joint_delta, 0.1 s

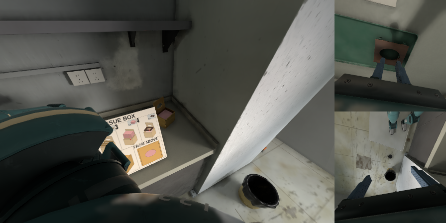R joints 125 60 -101 123 -65 97 -117, 346 -232 1218, 0 0 -100, 0 100 0, 110. L joints 93 121 -122 74 -85 54 -163, 71 739 917, 4 12 -99, -91 42 1, 30. Torso joints 509. Base. Head 41 39. Camera 94 56 1449, 58 51 -63, 66 -75 0

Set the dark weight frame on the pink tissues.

R501500500498501501498500 L498501504503499502502500 T495 B500500500
